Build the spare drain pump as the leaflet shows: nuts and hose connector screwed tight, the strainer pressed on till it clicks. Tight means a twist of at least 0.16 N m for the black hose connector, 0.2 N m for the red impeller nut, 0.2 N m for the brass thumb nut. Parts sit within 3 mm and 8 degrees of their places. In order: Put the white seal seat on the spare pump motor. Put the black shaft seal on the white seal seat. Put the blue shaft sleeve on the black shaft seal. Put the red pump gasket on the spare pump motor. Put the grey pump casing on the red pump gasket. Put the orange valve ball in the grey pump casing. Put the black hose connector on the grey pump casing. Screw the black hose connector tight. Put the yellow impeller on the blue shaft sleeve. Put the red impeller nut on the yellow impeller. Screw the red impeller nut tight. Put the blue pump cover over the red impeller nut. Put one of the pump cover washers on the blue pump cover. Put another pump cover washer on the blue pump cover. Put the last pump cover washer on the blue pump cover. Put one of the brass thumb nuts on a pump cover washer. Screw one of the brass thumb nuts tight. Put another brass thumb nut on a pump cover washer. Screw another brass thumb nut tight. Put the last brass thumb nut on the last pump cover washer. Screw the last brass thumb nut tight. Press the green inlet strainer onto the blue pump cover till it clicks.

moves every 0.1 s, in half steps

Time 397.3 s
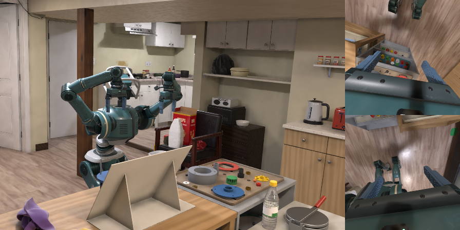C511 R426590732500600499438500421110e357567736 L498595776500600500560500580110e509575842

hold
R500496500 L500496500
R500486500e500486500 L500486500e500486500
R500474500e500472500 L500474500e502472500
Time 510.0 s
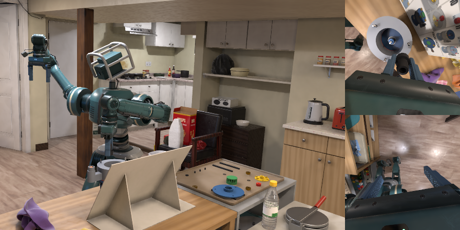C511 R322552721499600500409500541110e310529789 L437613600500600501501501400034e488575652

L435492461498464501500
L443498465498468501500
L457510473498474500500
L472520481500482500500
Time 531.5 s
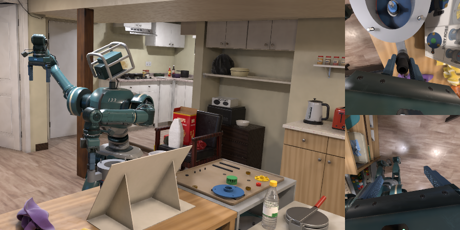C511 R322552721500600500409500541110e310529789 L423625592500600500530500405034e472579649

L500500500498574500500
L500500500498552500504
L500500498498540500500
L500500498498536500500
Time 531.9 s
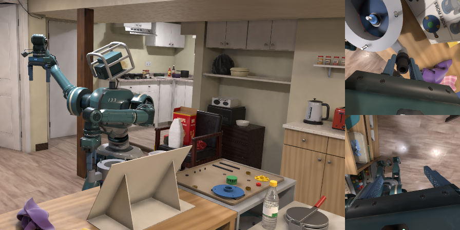C511 R322552721500600500409500541110e310529789 L423625592500600500486500401034e472579649

L500500498498536500500
L500500500498536500500
L500500500498536500500
L500500500498536500500
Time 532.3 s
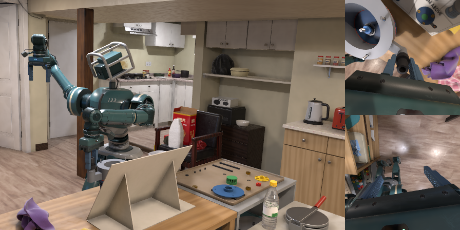C511 R322552721500600500409500541110e310529789 L423625592500600500460500408034e472579649

L500500500498536500500
L500500500500536500500
L500500498500536500500
L500500498500534500500
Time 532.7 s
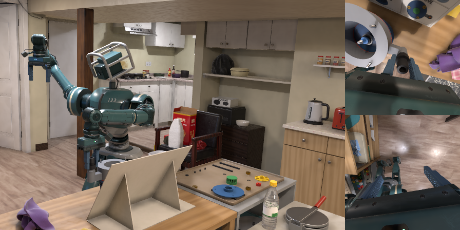C511 R322552721500600500409500541110e310529789 L423625592500600500437500422034e472579649

L500500500500534502500
L498500500498536501500
L498500500500536500500
L498500500500536500500
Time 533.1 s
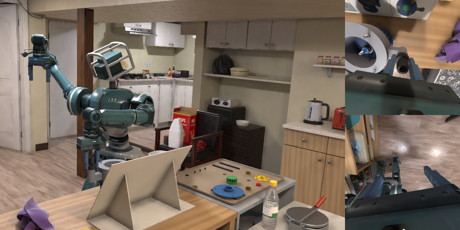C511 R322552721500600500409500541110e310529789 L423625592500600500419500441034e471579649

L500500500500536502500
L500500500500536502500
L500500500498536500500
L500500500498536500500
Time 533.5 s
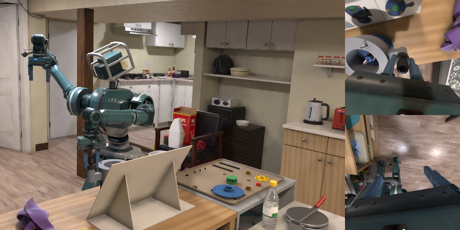C511 R322552721500600500409500541110e310529789 L423625592500600500406500465034e472579649

L500500500500536500500
L500500500500536500500
L500500500500536500500
L500500500500536500500
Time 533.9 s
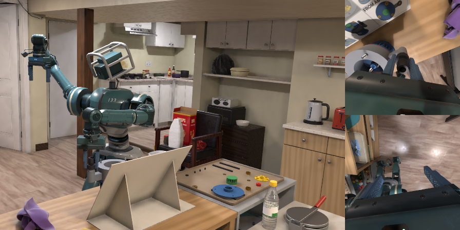C511 R322552721500600500409500541110e310529789 L423625592500600500400500491034e472579649

L500500500500536500500
L500500500500536500500
L500500500500536500500
L500500500500536500500
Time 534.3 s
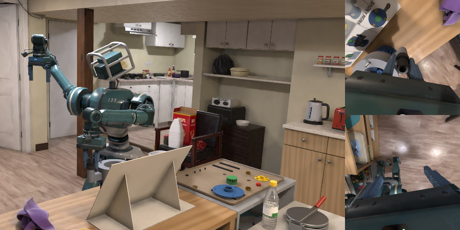C511 R322552721500600500409500541110e310529789 L423625592500600500402500518034e472579649

L500500500500534500500
L500500500500540500500
L500500500498566500500
L500500500498588500500
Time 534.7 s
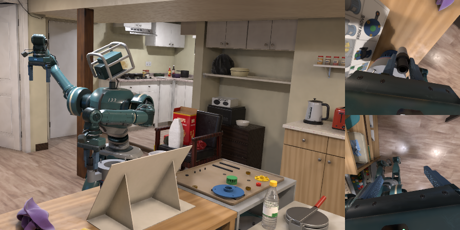C511 R322552721500600500409500541110e310529789 L423625592500600500414500552034e472579649

L500500500500576500500
L500500500500552500500
L500500500498538500500
L500500500498536500500
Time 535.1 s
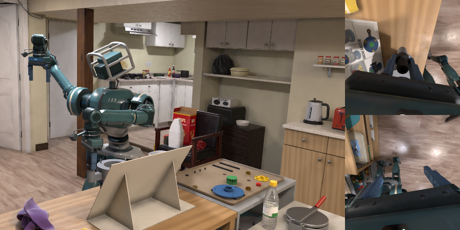C511 R322552721500600500409500541110e310529789 L423625592500600501445500583034e471579649

L500500500500536500500
L500500500500540500500
L500500500498566500500
L500500500498588500500
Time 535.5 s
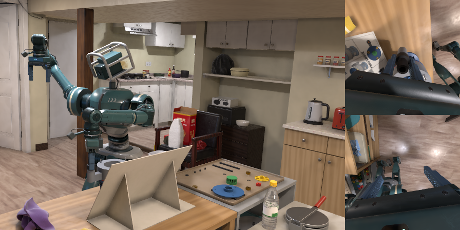C511 R322552721500600500409500541110e310529789 L423625592500600501478499597034e471580649

L500500498498576500500
L500500498498552501500
L500500500498538501500
L500500500498536500500
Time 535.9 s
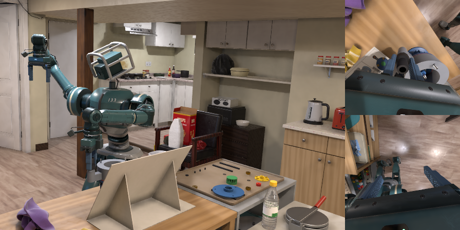C511 R322552721500600500409500541110e310529789 L423625592500600501522499597034e471580649

L500500498498536500500
L500500498498540501500
L500500500498566501500
L500500500498592501500
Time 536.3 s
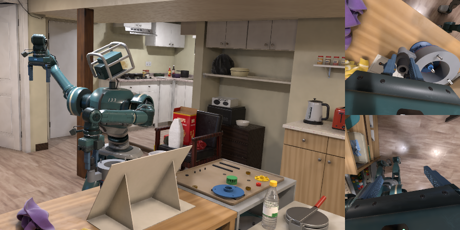C511 R322552721500600500409500541110e310529789 L423626592501600501555499583034e471580649

L500500500498606501500
L500500500498610500500
L500500500498610500500
L500500500500608500500
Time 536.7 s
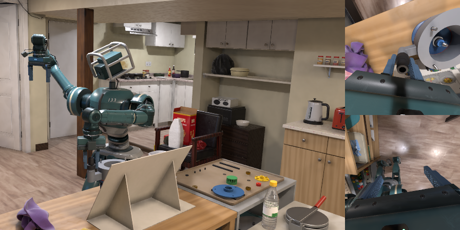C511 R322552721500600500409500541110e310529789 L423626592501600500598499519034e471580649

L500500500500608500500
L500500500500602500500
L500500500500566500500
hold
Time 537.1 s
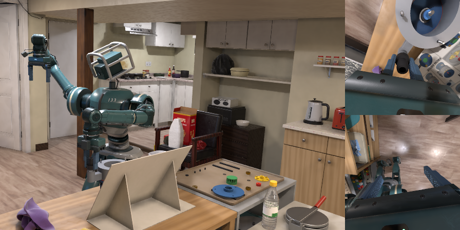C511 R322552721500600500409500541110e310529789 L423626592501600500589500454034e471580649

hold
hold
L500500500500456500514
L500500500500414500511
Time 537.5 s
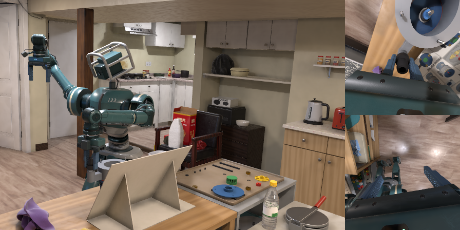C511 R322552721500600500409500541110e310529789 L423626592501600500593500463036e471580649

L500500500500396500500
L500500500500394502500
L500500500500394502500
L502500500502394500500e503494503
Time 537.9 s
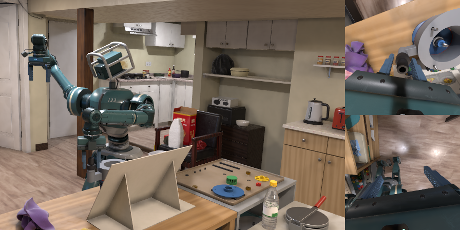C511 R322552721500600500409500541110e310529789 L423626592500600500592500539045e472580649

L500500500502394500500
L500500500500394500500
L500500500500394500500
L500500500500394502500
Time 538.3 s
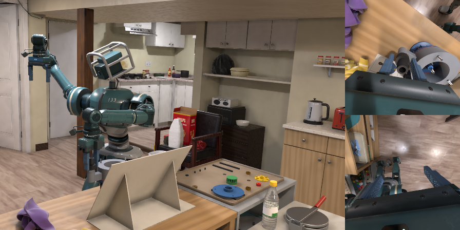C511 R322552721500600500409500541110e310529789 L423626592501600500538500593045e471579649

L498500500500394502500
L500500500502398500500
L500500500502422500500
L500500500500450500500
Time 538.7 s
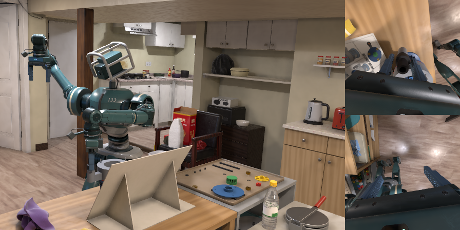C511 R322552721500600500409500541110e310529789 L423626592500600501469499595045e471579649

L500500500500462500500
L500500500500466500500
L500500500500466500500
L500502500500466500500
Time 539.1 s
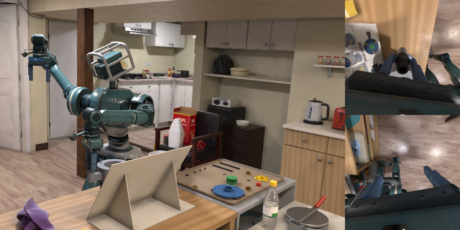C511 R322552721500600500409500541110e310529789 L423626592500600500444500583045e472580649

L500500500500466500500
L500500500500464500500
L500500500500464500500
L500500500500466500500
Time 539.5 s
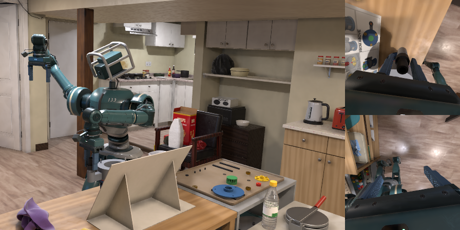C511 R322552721500600500409500541110e310529789 L423626592500600500424500566045e472580649

L500500500500466500500
L500500500500468500500
L500500500500480500500
hold
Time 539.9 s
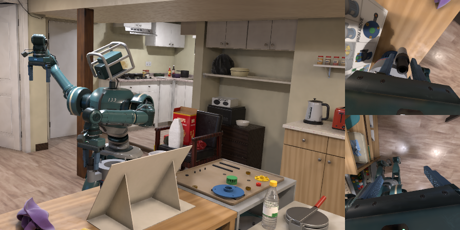C511 R322552721500600500409500541110e310529789 L423626592500600500412500548045e472580649

hold
L500500500500500500484
hold
hold
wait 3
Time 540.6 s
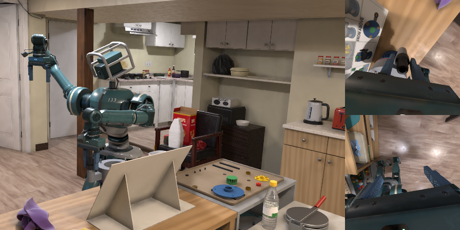C511 R322552721500600500409500541110e310529789 L423626592500600500412500548037e472580649

hold
hold
L500500500500502500500
L500500500500516500492
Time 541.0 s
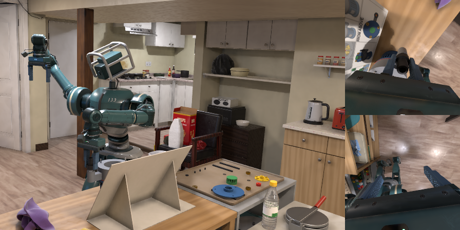C511 R322552721500600500409500541110e310529789 L423626592500600500413500549035e472580649

L500500500500530500500
L500500500500534500500
L500500500500536500500
L500500500500536500500
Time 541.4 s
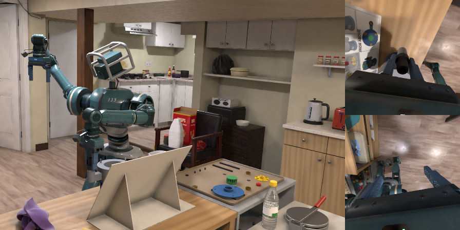C511 R322552721500600500409500541110e310529789 L423626592500600500429500570035e472580649

L500500500500536500500
L500500500500536500500
L500500500500536500500
L500500500500536500500
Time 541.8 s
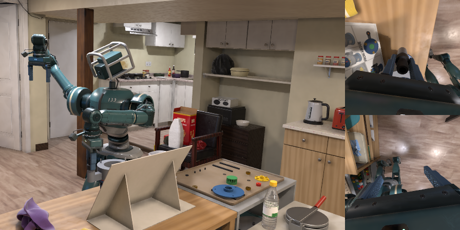C511 R322552721500600500409500541110e310529789 L423626592500600500450500586035e472580649

L500500498500536500500
L500500498500536500500
L500500500498540500500
L500500500498566500500
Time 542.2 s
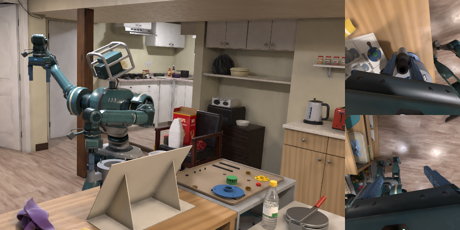C511 R322552721500600500409500541110e310529789 L423626592500600500478500598035e471580649

L502500500498588500500
L500500500498576500500
L500500500498552500500
L500500500498540500500
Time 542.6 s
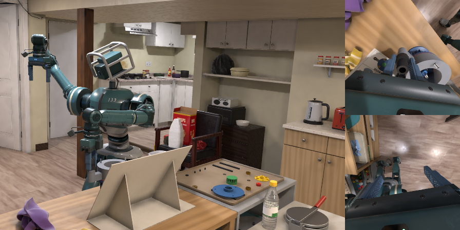C511 R322552721500600500409500541110e310529789 L423626592500600501528499596035e471580649

L500500498498536500500
L500500498498536500500
L500500498498540500500
L500500500498566500500
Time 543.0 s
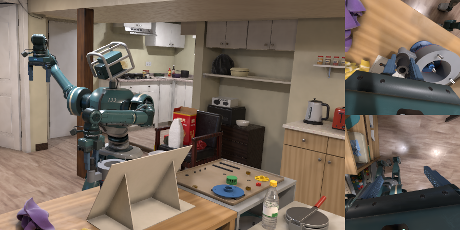C511 R322552721500600500409500541110e310529789 L423626592501600500556499583035e471580649

L500500500500588500500
L500500500500574502500
L500500500500548502500
L500500498500528500500
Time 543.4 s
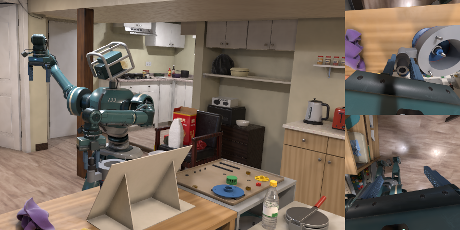C511 R322552721500600500409500541110e310529789 L423626592501600501587499549035e471580649

L500500500500486500500
hold
hold
hold
L500500500500500500504
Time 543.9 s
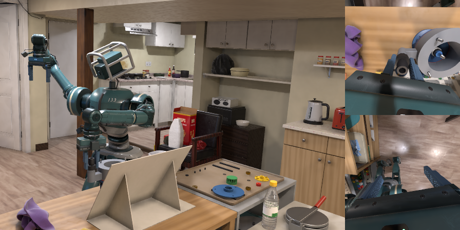C511 R322552721500600500409500541110e310529789 L423626592501600500583499556034e471580649

L500500500500506500500
L500500500500520500500
L500500500500524500500
hold
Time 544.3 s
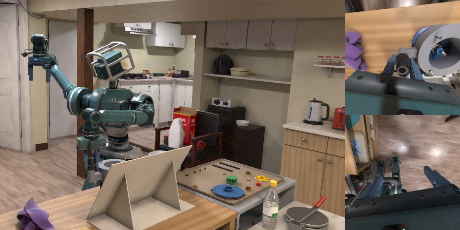C511 R322552721500600500409500541110e310529789 L423626592501600501588499547035e471580649

hold
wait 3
L502500499500504500514
L502500499500504500511
hold
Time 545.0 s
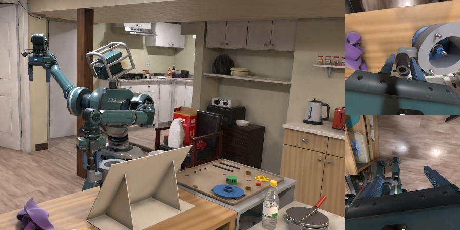C511 R322552721500600500409500541110e310529789 L423626592501600501589499546045e471580649

hold
L500486500
L500462500
L503442503
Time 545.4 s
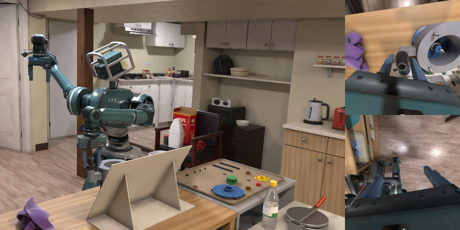C511 R322552721500600500409500541110e310529789 L423622592501600501589499546045e471578649

L512432509
L535440523
L564454541
L576470550498500501500
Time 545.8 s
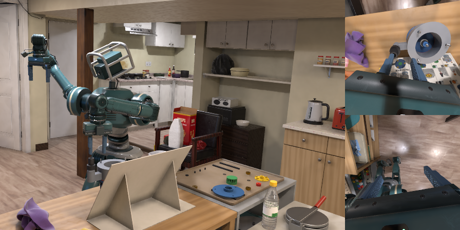C511 R322552721500600500409500541110e310529789 L431610597501600500589499546045e480573650

L572484549
L556494539
L539498526
L523500514
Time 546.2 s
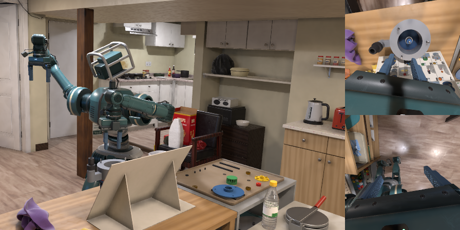C511 R322552721500600500409500541110e310529789 L443608605500600499589501546045e495575655

hold
hold
hold
hold
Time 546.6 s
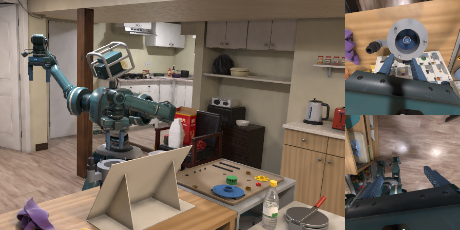C511 R322552721500600500409500541110e310529789 L444608606500600499589500546045e497575656

hold
L500502500
hold
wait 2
B499502503
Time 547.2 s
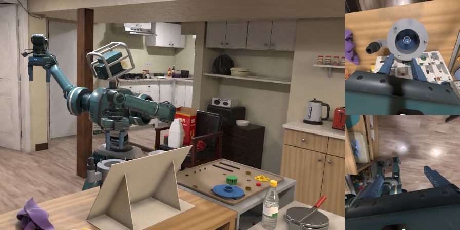C511 R322552721500600500409500541110e310529789 L444608606500600499589500546045e497575656

B495508510
B490515520
B485523530
B481528537
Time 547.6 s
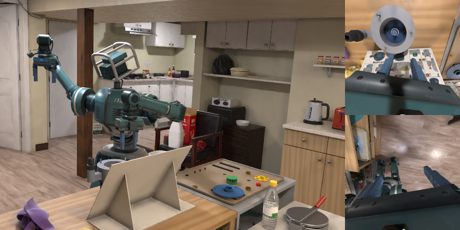C511 R333552716500600500406500534110e315529784 L463608610500600499586500552045e509575661

B479530540
B480529540
B482527536
B486522530
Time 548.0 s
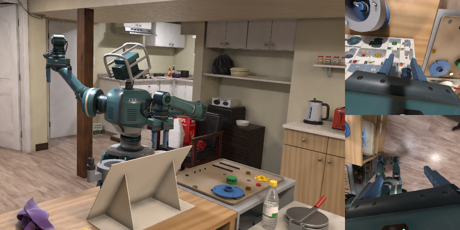C511 R354552710500600500403500524110e328529775 L495608619500600499579501561045e535575676

B490515520
B495507510
hold
hold
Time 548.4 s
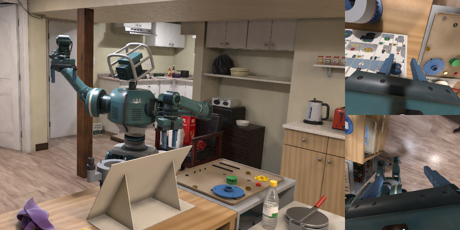C511 R358552709500600499402500521110e333529773 L502608622500600499578501563045e543575681

hold
hold
hold
hold
hold
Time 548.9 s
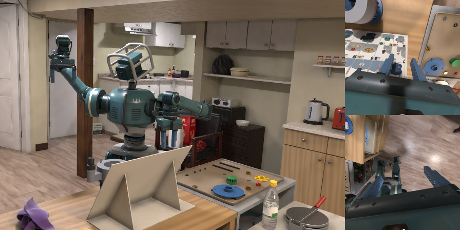C511 R358552709500600499402500521110e332529773 L502608622500600499578500563045e543575681

L511486507
L525474515500498500500
L545480526500488500500
L562498534500478500500
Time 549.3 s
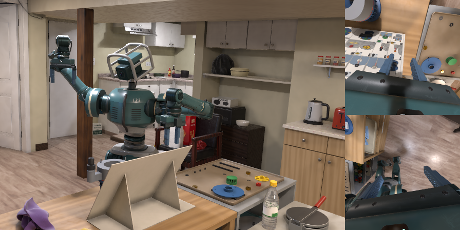C511 R358552709500600499402500521110e332529773 L507604625500600499575500566045e546574684

L578514542500472500500
L587526549502468500484
L590530551502468500500
L592532552500470500500
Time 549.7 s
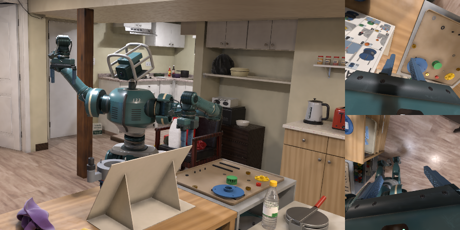C511 R358552709500600499402500521110e332529773 L525609635500600500559500581035e559578697

L591532549500472500500
L591534549502470500500
L591534549502470500500
L592534552500472500500
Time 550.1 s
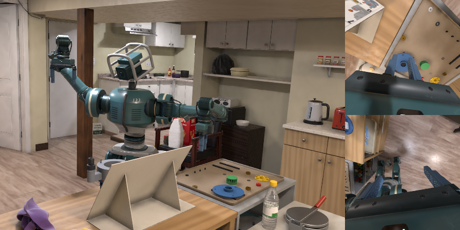C511 R358552709500600499402500521110e332529773 L544616645500600500540500592029e569582713

L592532552500472500500
L589532549500470500500
L591534549500470500500
L591534549500472500500
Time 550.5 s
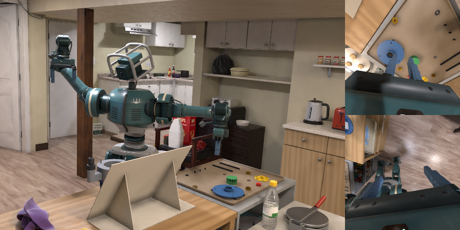C511 R358552709500600499402500521110e332529773 L564623656500600499519501598029e574584729

L592532552500470498500e510508560
Re502500499 L593532550502470499500e505512553
L591532549500472500500
L591534549500472500500
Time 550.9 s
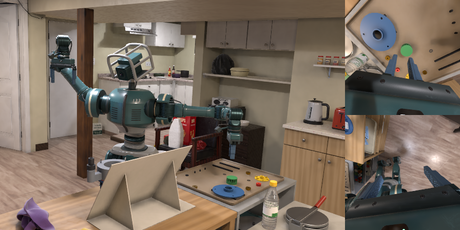C511 R358552709500600500402500521110e333529773 L584630668500600500497500600029e575586741

L590534551500470500500
L591532549500470500500
Re500498500 L591532549500470498500e499506522
L593534550500470498500
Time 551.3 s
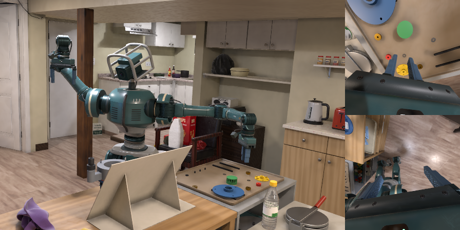C511 R358552709500600499402500521110e333529773 L603638679500600500475500597029e575586748

L591536549500468500500
L587536549500468500500
L576536542500472498500
L565538535500478498500
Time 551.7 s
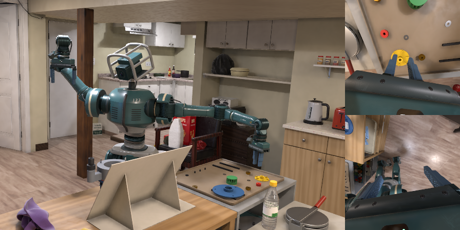C511 R358552709500600499402500521110e333529773 L622645689500600500454500589029e575587748

L546542524
L528544513
L511542505e498512493
L502536500
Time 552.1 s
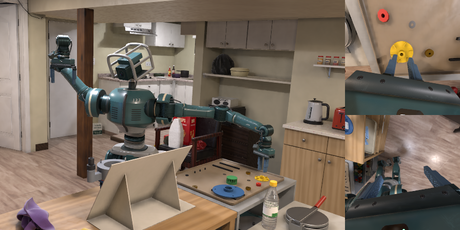C511 R358552709500600499402500521110e333529773 L628655693500600500450500586029e575588744

L500526500
L500518500
L500510500
hold
